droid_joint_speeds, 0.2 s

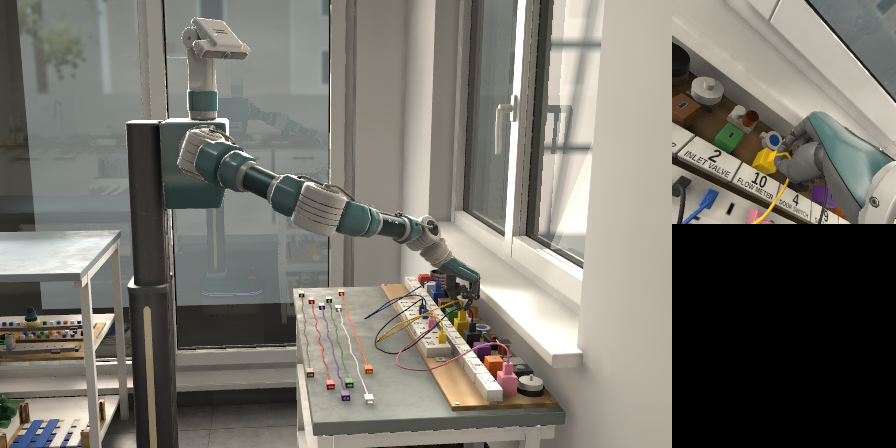R joints 70 41 -89 75 46 -45 53, 690 -203 890, 5 0 -100, 100 -1 5, 0, tips 15 38 123, 16 55 124, 6 43 73, -10 40 65, -21 39 58. Torso joints 766. Base. Camera 187 -1806 1434, 11 97 -20, 99 -11 1

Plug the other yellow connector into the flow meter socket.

[-0.04, -0.02, 0.00, -0.05, -0.02, 0.04, 0.00, 1.00, 0.004, 0.013, -0.004, 0.001, -0.018, -0.004, -0.005, 0.000, 0.003, 0.000, 0.000, 0.000, 0.000, 0.000, 0.000, 0.000, 0.000, 0.000, 0.00]
